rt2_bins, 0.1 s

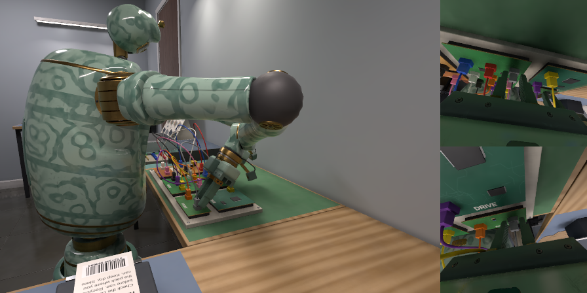R 271 -224 846, -61 -1 -79, 1 -100 1, 25. L 396 -68 851, -62 -1 -79, 0 -100 1, 25. Base. Camera 48 -824 1121, 41 89 -20, 91 -42 1

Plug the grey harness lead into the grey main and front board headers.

0 132 128 136 128 128 128 197 133 128 137 128 128 128 197 128 128 128
